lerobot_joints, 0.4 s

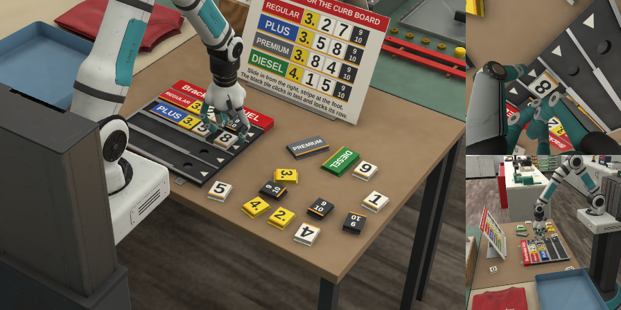R joints 3 27 118 0 34 -81, 519 -19 63, 1 0 -100, 19 98 0, 63, tips 0 -54 146, -20 7 93, 18 26 147, -19 27 147, 13 4 121. Torso joints 665. Base. Camera -823 -895 1280, 65 42 -63, 54 -84 0
{"j1.pos": 2.5, "j2.pos": 27.4, "j3.pos": 118.5, "j4.pos": 0.1, "j5.pos": 33.6, "j6.pos": -81.4, "grip.pos": 40, "thumb_x.pos": 0.0, "thumb_y.pos": -54.2, "thumb_z.pos": 146.5, "index_x.pos": -20.1, "index_y.pos": 6.6, "index_z.pos": 92.8, "middle_x.pos": 18.1, "middle_y.pos": 25.8, "middle_z.pos": 146.6, "ring_x.pos": -18.8, "ring_y.pos": 26.7, "ring_z.pos": 147.1, "little_x.pos": 12.7, "little_y.pos": 4.4, "little_z.pos": 120.9, "t1.pos": 665.3, "forward.pos": 0.0, "left.pos": 0.0, "turn_left.pos": 0.0}

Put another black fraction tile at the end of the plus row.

{"j1.pos": 9.8, "j2.pos": 25.6, "j3.pos": 119.7, "j4.pos": 0.2, "j5.pos": 34.5, "j6.pos": -54.7, "grip.pos": 40, "thumb_x.pos": 0.0, "thumb_y.pos": -53.1, "thumb_z.pos": 146.5, "index_x.pos": -20.1, "index_y.pos": 6.3, "index_z.pos": 93.3, "middle_x.pos": 18.5, "middle_y.pos": 26.0, "middle_z.pos": 146.5, "ring_x.pos": -18.5, "ring_y.pos": 27.2, "ring_z.pos": 147.1, "little_x.pos": 14.5, "little_y.pos": 4.8, "little_z.pos": 119.0, "t1.pos": 665.3, "forward.pos": 0.0, "left.pos": 0.0, "turn_left.pos": 0.0}
